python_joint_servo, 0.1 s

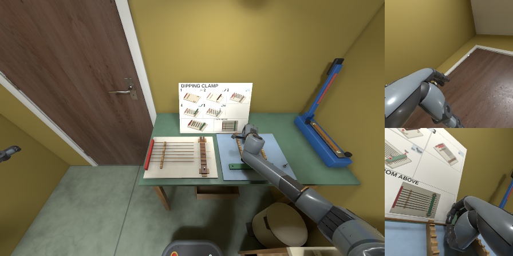R joints 18 40 -38 82 -19 -45 96, 693 -310 26, 42 0 -91, 80 -47 37, 0, tips 17 39 108, 24 53 109, 6 44 74, -13 40 66. L joints -63 18 43 139 -104 -12 -121, 340 483 393, 99 -10 10, -8 -97 -24, 96, tips 17 13 122, 29 -106 123, 6 -107 125, -18 -107 121. Torso joints 712. Base. Head 0 46. Camera 156 0 649, 69 0 -73, 0 -100 0
right.servo_j([0.310, 0.705, -0.666, 1.424, -0.339, -0.783, 1.679])
right.gripper.move(0.000)
right.move_thumb(0.017, 0.039, 0.108)
right.move_index(0.024, 0.053, 0.109)
right.move_middle(0.006, 0.044, 0.074)
right.move_ring(-0.013, 0.040, 0.066)
left.servo_j([-1.107, 0.311, 0.747, 2.433, -1.813, -0.213, -2.109])
left.gripper.move(0.096)
left.move_thumb(0.017, 0.013, 0.122)
left.move_index(0.029, -0.106, 0.123)
left.move_middle(0.006, -0.107, 0.125)
left.move_ring(-0.018, -0.107, 0.121)
torso.move(0.712)
base.move(0.000, 0.000, 0.000)
head.move(0.001, 0.798)

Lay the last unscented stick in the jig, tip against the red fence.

right.servo_j([0.310, 0.704, -0.667, 1.423, -0.340, -0.782, 1.679])
right.move_thumb(0.018, 0.040, 0.106)
right.move_index(0.024, 0.050, 0.107)
right.move_middle(0.006, 0.043, 0.072)
right.move_ring(-0.013, 0.040, 0.064)
left.servo_j([-1.106, 0.311, 0.749, 2.434, -1.813, -0.212, -2.110])
left.move_index(0.029, -0.106, 0.124)
